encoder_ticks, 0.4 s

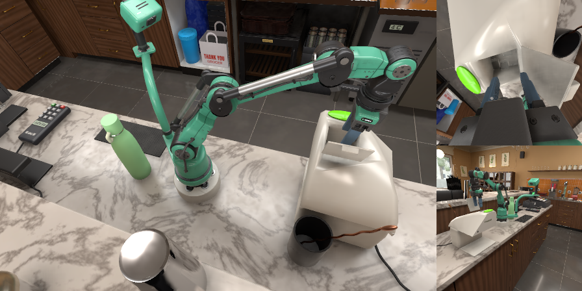R joints 33 35 67 2 97 12, 316 -202 270, -9 10 -99, -72 -70 0, 37. Camera -41 -430 700, 18 60 -78, 91 -40 -10
2429,2444,2808,2067,3156,2189,37

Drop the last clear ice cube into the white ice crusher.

2429,2429,2638,2067,3156,2189,76
